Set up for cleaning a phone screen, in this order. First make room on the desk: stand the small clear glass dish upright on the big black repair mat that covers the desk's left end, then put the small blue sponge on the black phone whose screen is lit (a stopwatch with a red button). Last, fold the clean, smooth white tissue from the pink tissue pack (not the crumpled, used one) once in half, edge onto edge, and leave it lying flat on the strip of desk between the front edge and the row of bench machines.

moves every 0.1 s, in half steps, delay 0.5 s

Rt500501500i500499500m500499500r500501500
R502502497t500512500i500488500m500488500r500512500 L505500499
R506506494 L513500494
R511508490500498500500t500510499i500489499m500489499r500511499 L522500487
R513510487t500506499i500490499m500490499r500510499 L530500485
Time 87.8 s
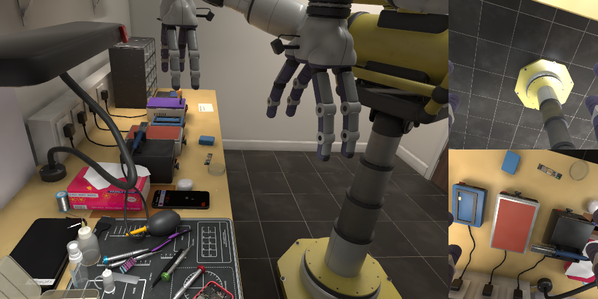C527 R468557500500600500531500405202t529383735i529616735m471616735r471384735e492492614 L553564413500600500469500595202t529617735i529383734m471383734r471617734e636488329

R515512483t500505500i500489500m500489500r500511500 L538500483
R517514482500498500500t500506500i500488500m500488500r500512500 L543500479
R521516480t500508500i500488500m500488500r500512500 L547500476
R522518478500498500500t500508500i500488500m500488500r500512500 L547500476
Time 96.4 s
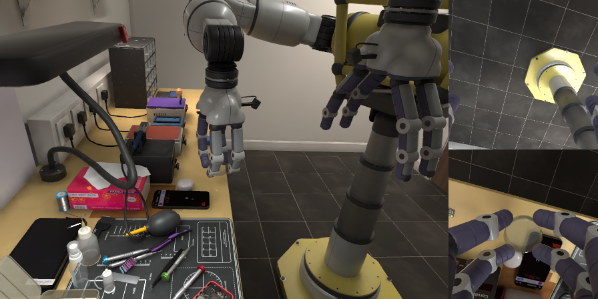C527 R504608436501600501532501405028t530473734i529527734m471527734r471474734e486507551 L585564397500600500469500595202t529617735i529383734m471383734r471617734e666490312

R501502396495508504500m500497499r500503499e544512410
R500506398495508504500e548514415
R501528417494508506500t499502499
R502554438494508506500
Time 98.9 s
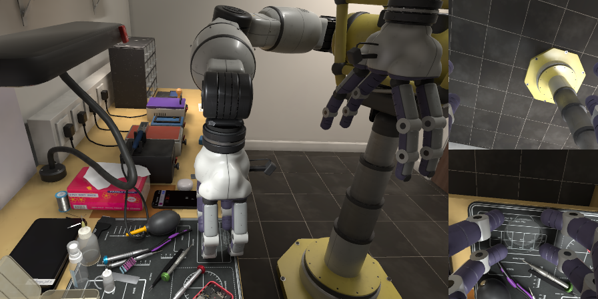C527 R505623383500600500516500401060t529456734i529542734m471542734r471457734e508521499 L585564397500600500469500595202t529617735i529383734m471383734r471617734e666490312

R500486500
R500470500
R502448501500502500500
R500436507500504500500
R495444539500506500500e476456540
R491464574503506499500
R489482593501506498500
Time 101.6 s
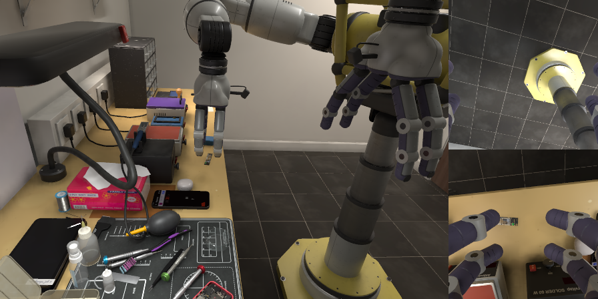C527 R496608475499600498496498400066t530454734i529546734m471546734r471454734e484506592 L585564397499600500469500595202t529617735i529383734m471383734r471617734e667491312

R496524570
R498524555
R498522543
R498516527
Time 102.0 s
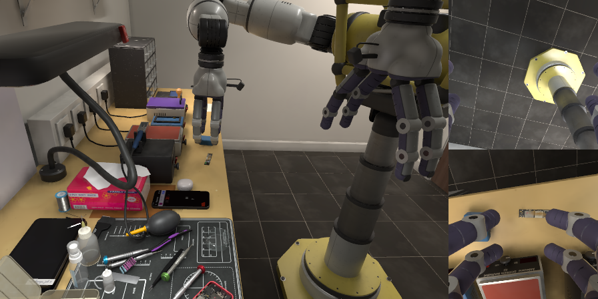C527 R494608497499600498492498400066t530454734i529546734m471546734r471454734e489508616 L585564397499600500469500595202t529617735i529383734m471383734r471617734e667491312

hold
hold
hold
R501516503502502501500t500504500i500496500m500496500r500504500
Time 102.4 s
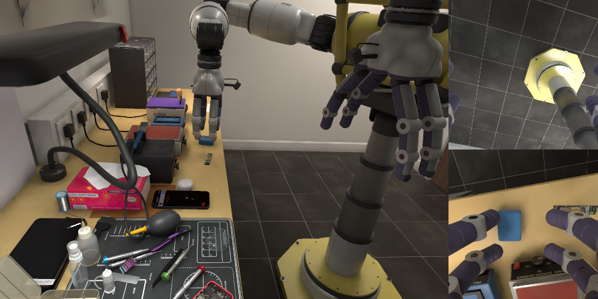C527 R493613513500600498491498400066t530454734i529546734m471546734r471454734e495512631 L585564397500600500469500595202t529617735i529383734m471383734r471617734e667490312

R500534504
R501542505500502500500t500504500i500496500m500496500
R501538505500504500500t500499500i500501500m500501500r500499500e500508500
R501520505t500502500i500496500m500496500r500504500
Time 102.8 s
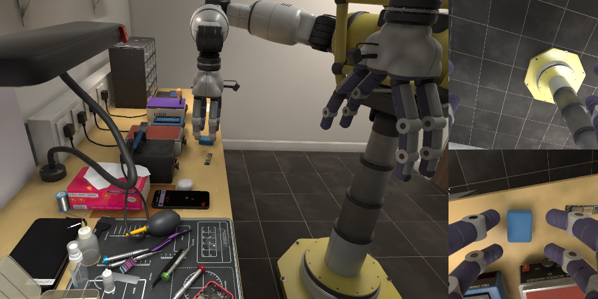C527 R492615516500600499491499400066t530454734i529546734m471546734r471454734e496513633 L585564397500600500469500595202t529617735i529383734m471383734r471617734e666490312

R499504502i500498500m500498500r500503500
R500498500i500496500m500497500
Rt500499500i500501500m500501500r500499500
Rt500503499i500495499m500496499r500504499
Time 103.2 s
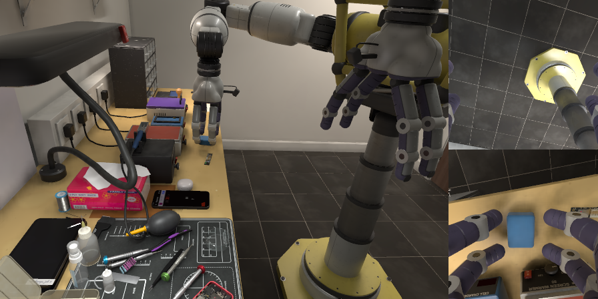C527 R492621517500600500489500401059t530458734i529542734m471543734r471457734e495516633 L585564397500600500469500595202t529617735i529383734m471383734r471617734e666490312

Rt500510501i500490501m500491501r500509501
Ri500489501m500490501r500510501
Rt500510501i500489501m500490501r500510501
Ri500494500m500495500r500505500
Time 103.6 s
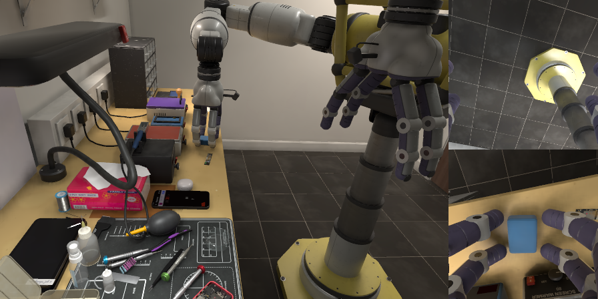C527 R492623517500600500488500401054t530460734i529539734m471540734r471460734e495516633 L585564397500600500469500595202t529617735i529383734m471383734r471617734e666491312

Rt500506500i500494500m500494500r500506500
Rt500505499m500494499r500506499
Rt500503499i500495499m500496499r500504499
Rt500507497i500490496m500491497r500509497
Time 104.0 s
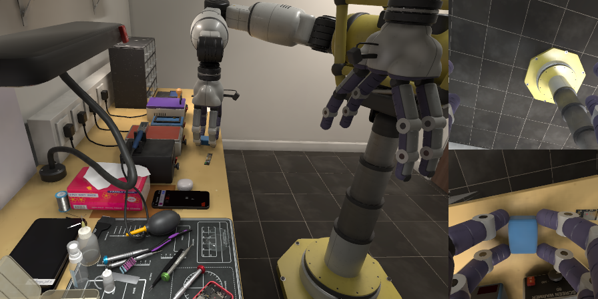C527 R492623517500600500488500401036t530469735i529531735m471532735r471468735e495516633 L585564397500600500469500595202t529617735i529383734m471383734r471617734e666491312

Rt500510496i500485494m500486495r500514495
Rt500510497i500485495m500486495r500514495
hold
hold
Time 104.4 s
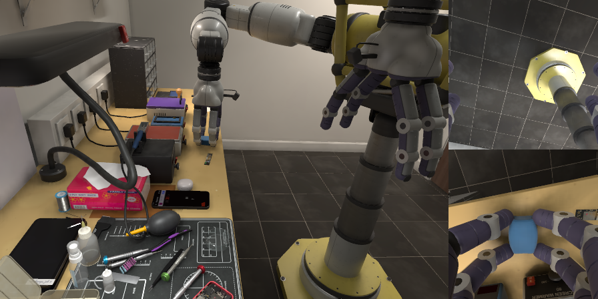C527 R493623517500600500488500401026t530474735i529526736m471527735r471473735e495516633 L585564397500600500469500595202t529617735i529383734m471383734r471617734e666491312

Rt500503499i500496499m500495499r500505499
Rt500501500i500499500m500498500r500502500
Rt500500501i500502501m500500501r500501501
Rt500499501i500502501r500500501
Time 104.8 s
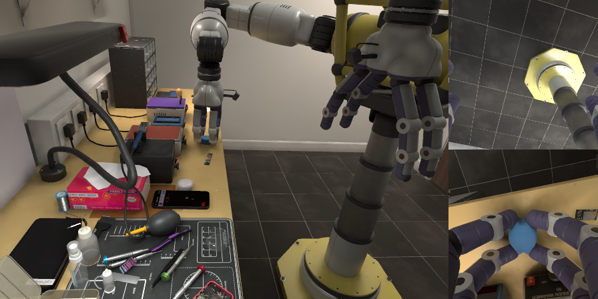C527 R492623517500600500488500401009t530481733i529516732m471519732r471481732e495516633 L585564397500600500469500595202t529617735i529383734m471383734r471617734e666491312

Ri500501501m500499500
Rm500499500r500501500
Ri500499500
R500498500500498500500t500501500i500499500m500499500r500501500
R500482500500492500500i500499500m500499500
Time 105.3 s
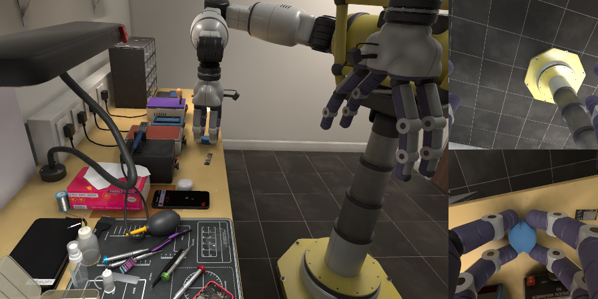C527 R493623517500600500488500401011t530480734i529517733m471521734r471479734e495516633 L585564397500600500469500595202t529617735i529383734m471383734r471617734e666491312

R499462497500484500500
R500448488500476500500
R502446478500470500500
R501460459501466498500i500498499e483472458
R502474438501464498500
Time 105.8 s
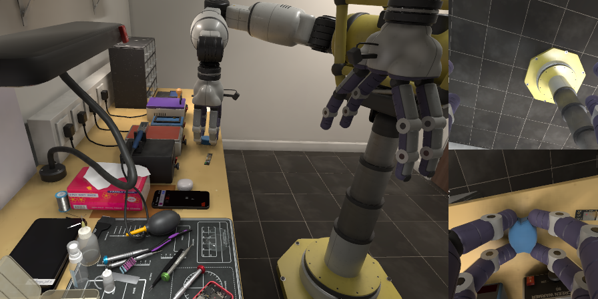C527 R493623517500600500489500401016t530479735i529520735m471523735r471477735e495516633 L585564397500600500469500595202t529617735i529383734m471383734r471617734e666491312

R503488425502466501500
R504498419502466501500r500502499
R504500414499464502500
R505500413497466501500e477492417
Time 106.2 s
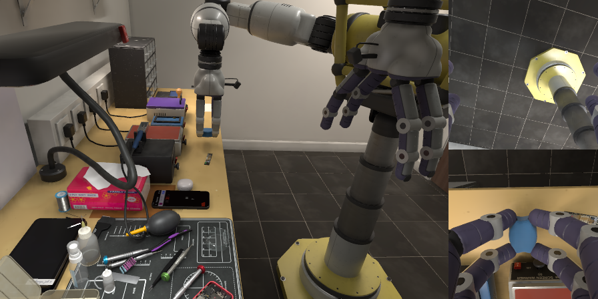C527 R493612514500600499509499400017t530478735i529521735m471523735r471476735e495513633 L585564397500600500469500595202t529617735i529383734m471383734r471617734e666491312

R506502415497466501500e481494419
R504500414497466501500e484496421
R503500416497466501500m500498499e488498423
R504500414497466501500e490500422
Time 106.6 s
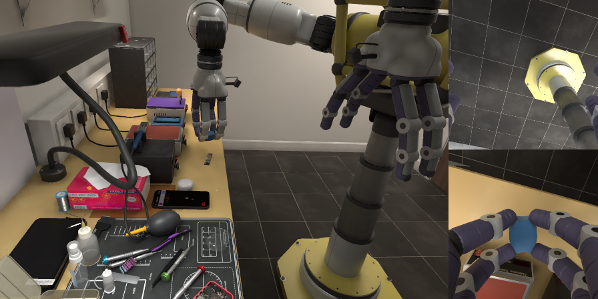C527 R493610497500600501536501407017t530478735i529521735m471523735r471476735e489509616 L585564397500600500469500595202t529617735i529383734m471383734r471617734e666491312

R504500414496466502500e494500424
R505500417496466502500e496502428
R504498414496466502500e498506425
R503500416497466501500e502504427
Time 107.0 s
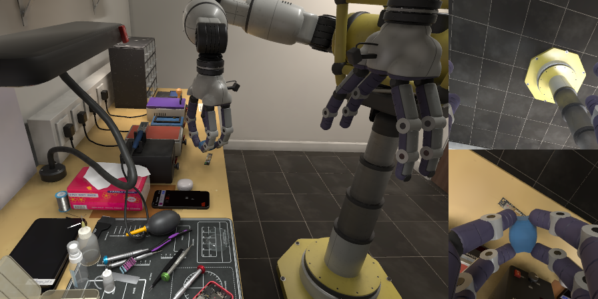C527 R495610479501600501559501420017t530478735i529521735m471523735r471476735e484507596 L585564397500600500469500595202t529617735i529383734m471383734r471617734e666490312

R500502418497466501500e504504430
R492502419496466502500e506508431
R480500423496468502500e507510437
R470502426496466502500e509510442
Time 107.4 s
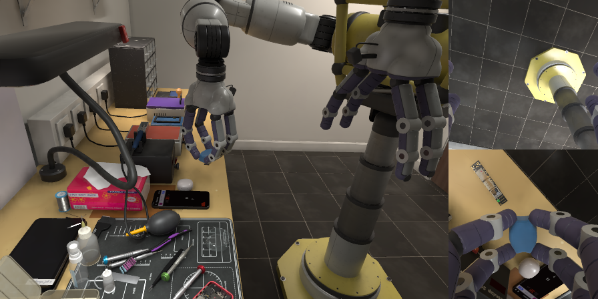C527 R496610459501600501579500439017t530478735i529521735m471524735r471476735e483507577 L585564397500600500469500595202t529617735i529383734m471383734r471617734e666490312

R459504432496466502500e509512445
R451506434496466502500e511512446
R452512444496468502500
R459522455495470504500
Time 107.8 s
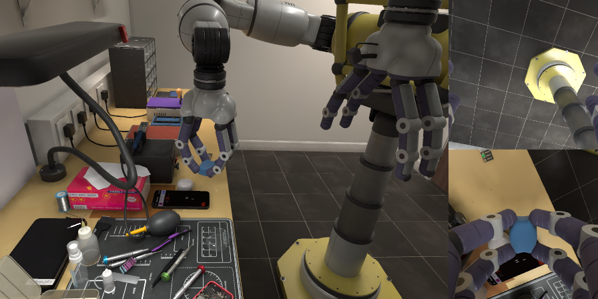C527 R496610441501600502592500462017t530478735i529521735m471524735r471476735e484509558 L585564397500600500469500595202t529617735i529383734m471383734r471617734e666490312

R475534476497476505500
R488540493497482505500
R495538501497490505500
R498530503
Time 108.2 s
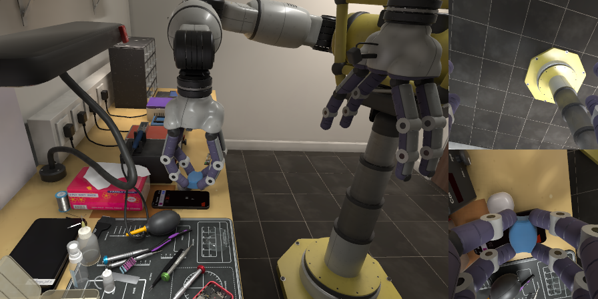C527 R487611426502600502599498488017t530478735i529521735m471524735r471476735e487512543 L585564397500600500469500595202t529617735i529383734m471383734r471617734e666490312

R499514502
hold
R499500502
hold
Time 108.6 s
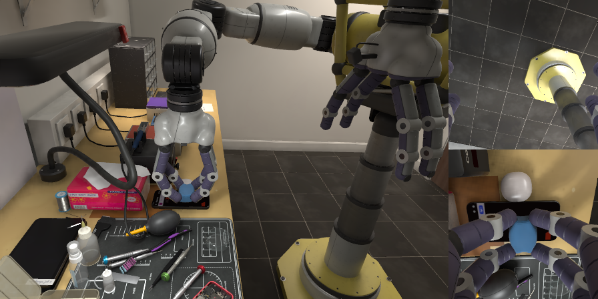C527 R483618421501600501600499506017t530478735i529521735m471524735r471476735e489517536 L585564397500600500469500595202t529617735i529383734m471383734r471617734e666490312

Rt500501499i500498499
Rt500498500i500502500m500501500r500499500
Rt500492500i500508500m500507500r500493500
Rt500488500i500512500m500510500r500490500
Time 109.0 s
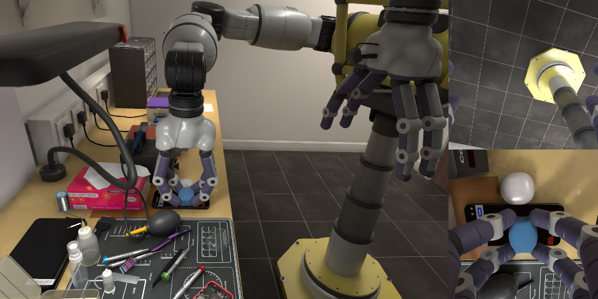C527 R482621421500600500600500506017t530478735i529521735m471524735r471476735e488519537 L585564397500600500469500595202t529617735i529383734m471383734r471617734e666490312

Rt499490499i500511499m500509499r500492499
Rt499494499i500508499m500506499r500494499
Rt500498500i500503500m500502500r500498500
hold
Rt500501500i500499500
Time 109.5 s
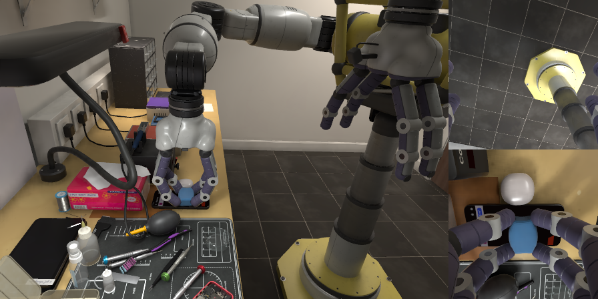C527 R482621421500600500600500506025t530474735i529525735m471527735r471473735e488519537 L585564397500600500469500595202t529617735i529383734m471383734r471617734e666490312

Rt500501500
hold
hold
hold
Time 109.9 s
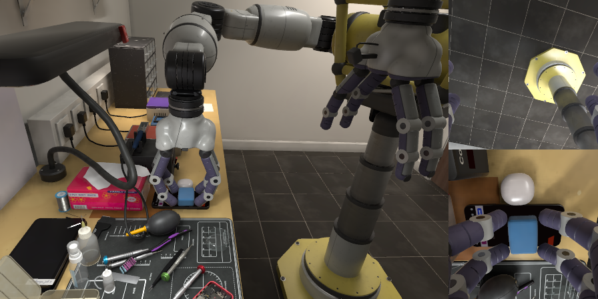C527 R482621421500600500600500506045t529465734i529535735m471535735r471465735e488519537 L585564397500600500469500595202t529617735i529383734m471383734r471617734e666490312

hold
R500498500
R500484500e501486503
R500468500e501474505
R500460500499500506500e500472507
R502464501497500512500e499472509
R503466499497500521500e501464510
R502466501494502529500e503454511
R493474503494502534500e505456503
R480480502496502535500e506462501
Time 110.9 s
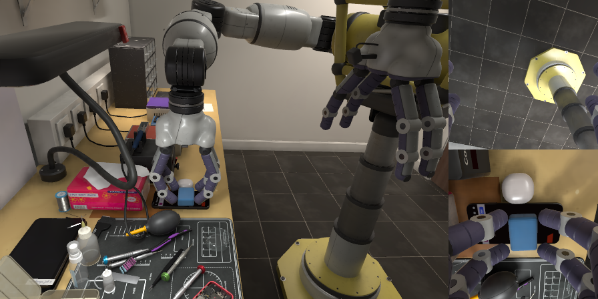C527 R482617421500600500600500506044t529465734i529535735m471535735r471465735e488516538 L585564397500600500469500595202t529617735i529383734m471383734r471617734e666491312

R471490501495502532500e507470497
R466498503495502532500
R465500505494502534500
R466500503496500535500
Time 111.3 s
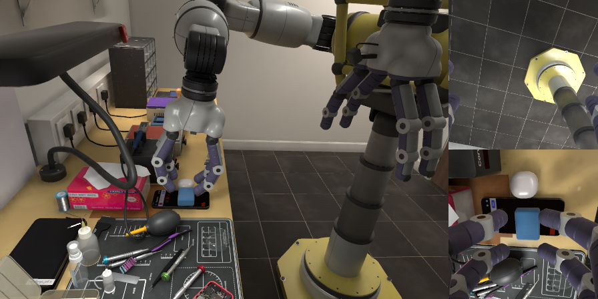C527 R482610421484599497599516505044t529465734i529535735m471535735r471465735e488508540 L585564397500600500469500595202t529617735i529383734m471383734r471617734e666490312

R464500502496500535500
R464500502494502534500
R470502503495502527500
R480502502498502520500
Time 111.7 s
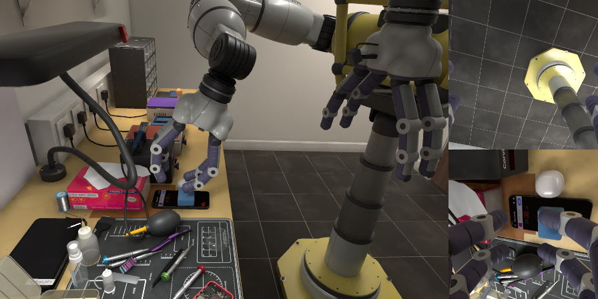C527 R475607421459591493591542502044t529465734i529535735m471535735r471465735e490501540 L585564397500600500469500595202t529617735i529383734m471383734r471617734e666491312

R490500501
R497500501501500503500
R500500500
hold
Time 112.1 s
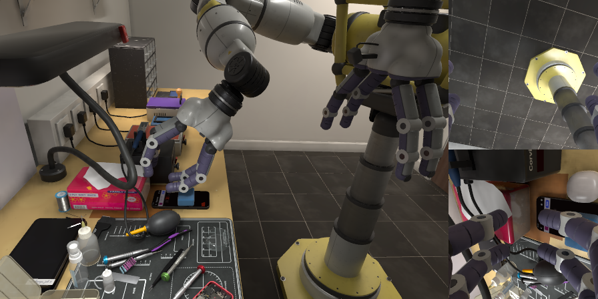C527 R466606422437576489577564498044t529465734i529535735m471535735r471465735e491500538 L585564397500600500469500595202t529617735i529383734m471383734r471617734e666490312

R498502499t500505500i500495500m500495500r500506500
R488506500
R479510499t500505500i500495500m500494500r500506500
R473512498t500505500i500495500m500495500r500505500
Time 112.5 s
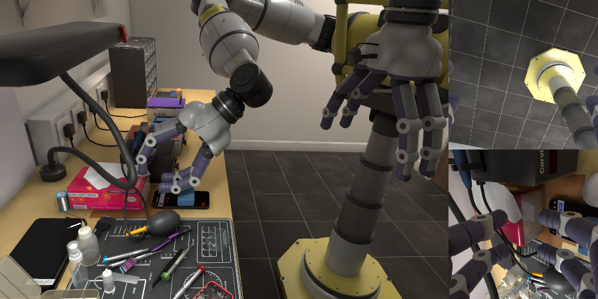C527 R462606422430570488571570497044t529465734i529535735m471535735r471465735e491500536 L585564397500600500469500595202t529617735i529383734m471383734r471617734e666490312

R476512497t500501500i500499500m500499500r500502500
R484512500t500503499i500495498m500495498r500506498e499502502
R493512500t500501500i500498500m500498500r500502500
R496512500t500503499i500496499m500495499r500505498
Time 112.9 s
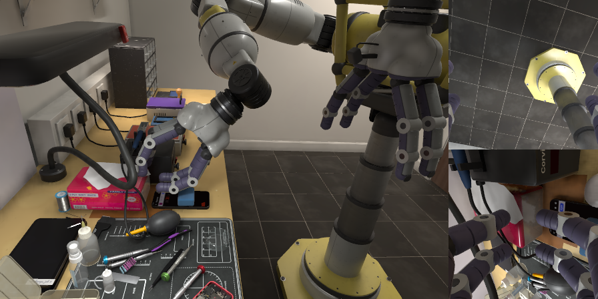C527 R461607422430570489571570497036t529470734i529531735m471531735r471470735e491501536 L585564397500600500469500595202t529617735i529383734m471383734r471617734e666490312

R497512501t500506499i500492498m500492498r500508498
R504508500t500499500i500501500m500501500r500499500
R512506500t500502500i500498500m500498500r500502500
R515506502t500500501i500504502m500504502r500494502
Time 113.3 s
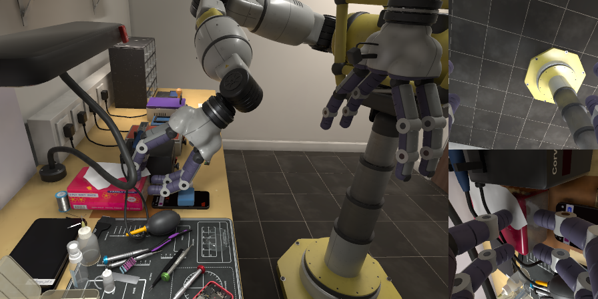C527 R456609421430570489571570497028t529473734i529527734m471527734r471475734e491502536 L585564397500600500469500595202t529617735i529383734m471383734r471617734e666490312

R515504502r500496501
R515504502m500503501
R513502501t500504499
R507498500
